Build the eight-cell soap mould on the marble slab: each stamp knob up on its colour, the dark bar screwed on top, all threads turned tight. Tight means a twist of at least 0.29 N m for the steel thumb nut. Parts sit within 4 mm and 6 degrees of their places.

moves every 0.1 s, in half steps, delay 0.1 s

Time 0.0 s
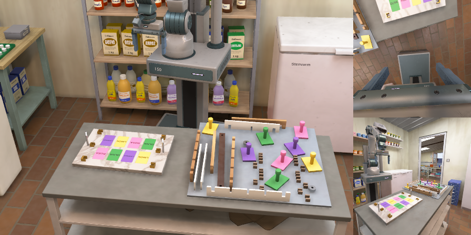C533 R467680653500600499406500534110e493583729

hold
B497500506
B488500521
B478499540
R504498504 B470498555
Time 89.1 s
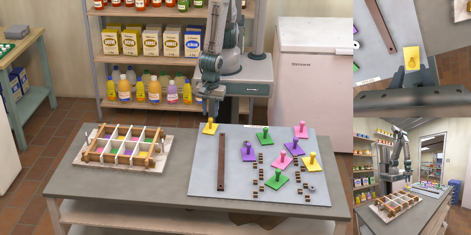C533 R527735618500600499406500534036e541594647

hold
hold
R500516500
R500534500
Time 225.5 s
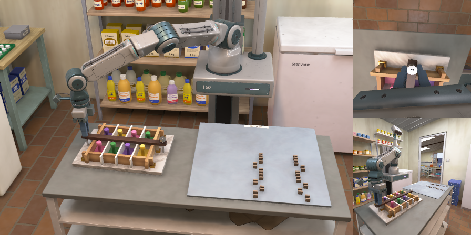C533 R405736592500600499511501599023e483654625

R498502502500616500500
R498502502500616500500
R498502502500614500500
R498502502500614500500
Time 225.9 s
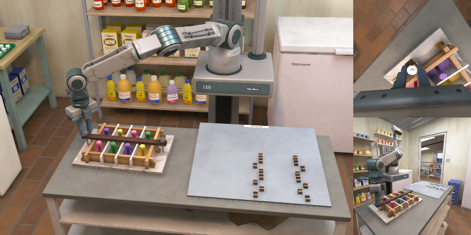C533 R405736592500600499580501560023e485656623

R498502502500614500500
R498502502500612500500
R498502502500598500500e508514490
R498502502500576500500
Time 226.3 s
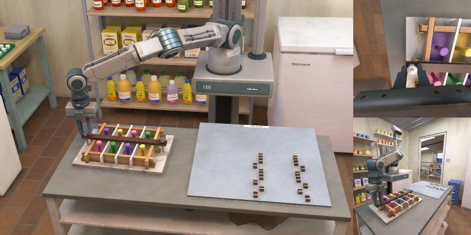C533 R405736592499600499599500484023e486658621

R498502502500544500500
hold
hold
hold
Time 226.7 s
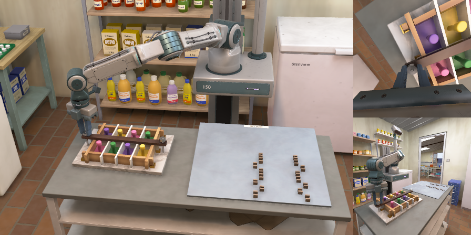C533 R405737592499600499586500450023e487659620

R500500500500500500500
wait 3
R498500500500500500511
hold
R500500500
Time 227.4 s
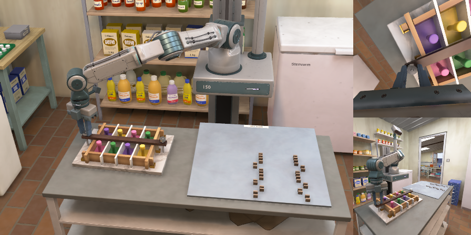C533 R405737592499600499586500449034e487659620

hold
R502496500500488500500
R500490502500464500500
R498488502500436500500
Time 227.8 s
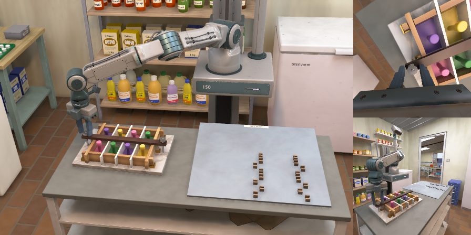C533 R405736592499600499588500452034e487659620

R498492502500410500500
R500498500500394500500
R500500500500388500500
R500500500500386500500e494494506
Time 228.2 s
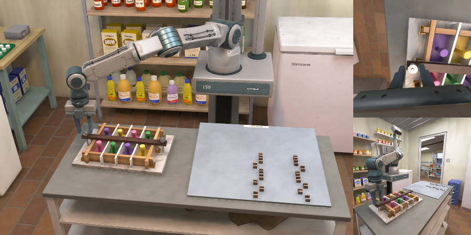C533 R405735592499600499600501508034e485656622

R500500500500384500500
R502500500500384500500
R500498500500386500500
R500498500500386500500
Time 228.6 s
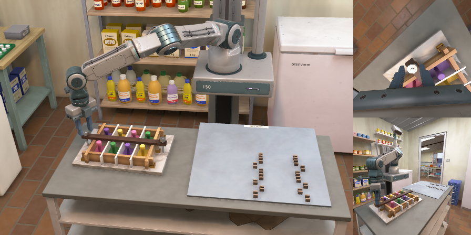C533 R405735592500600499562501579034e484654623

R500500500500386500500
R500500500500386500500e494496508
R500500500500386500500
R500500500500384500500
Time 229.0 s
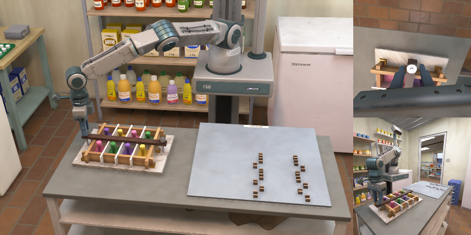C533 R404735592500600499485501599034e482652626

R500500500500386500500
R500500500500386500500
R502500500500386500500
R502498500500386502500
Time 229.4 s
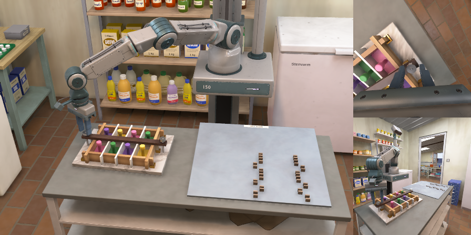C533 R404735592500600500418500557034e481650629

R500498500500386502500
R502500500500384500500e494492510
R500500500500384500500
R500500500500386500500
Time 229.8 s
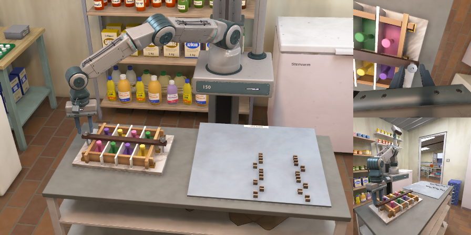C533 R405735592499600500402499478034e479648631

R500500500500386500500
R500504500500386500500
R500506500500386500500
R500506500500392500500
